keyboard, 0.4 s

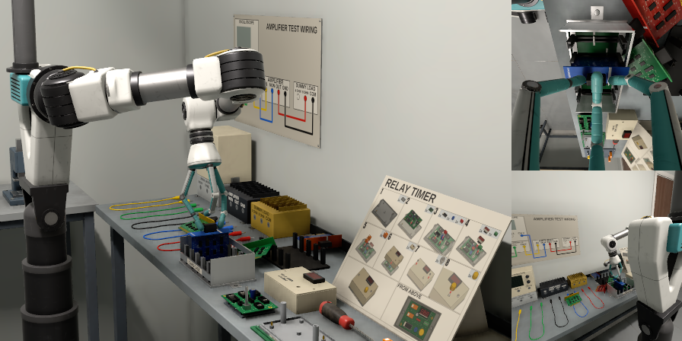R -110 561 2024, 12 95 -28, 99 -14 -5, 45, tips 0 -27 200, 23 16 200, 27 -15 165. Base. Camera 676, 0 21 98, 100 0 0

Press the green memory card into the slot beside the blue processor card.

> z5 thumb 0 -2 -1 index 2 -1 -1
